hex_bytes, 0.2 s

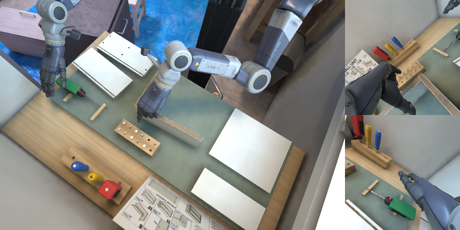R -354 699 407, 18 98 -10, -49 0 -87, 30, tips 65 97 78, 26 138 102, 4 146 109, -17 137 105, -38 117 92. L -36 667 272, 0 100 -1, 63 1 77, 69, tips 15 12 123, 15 -101 125, 6 -43 74, -10 -40 66, -21 -39 60. Base. Camera 840, 7 93 35, 100 -7 0

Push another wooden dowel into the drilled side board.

800800800800800800BBD8117CE82B7E67B984A7FF7C483F8077FD80E800800800800800800800800800466800800800800800800800800800800800800800800800800800800
